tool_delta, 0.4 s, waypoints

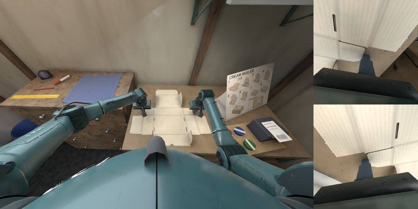R 267 590 455, 1 97 24, -100 1 1, 0. L -95 590 459, -3 97 25, -100 -2 -3, 0. Base. Head 0 49. Camera 604, 0 75 66, 100 0 0

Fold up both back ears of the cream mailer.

R495506487498500500500 L499494486502499499501 B499500500
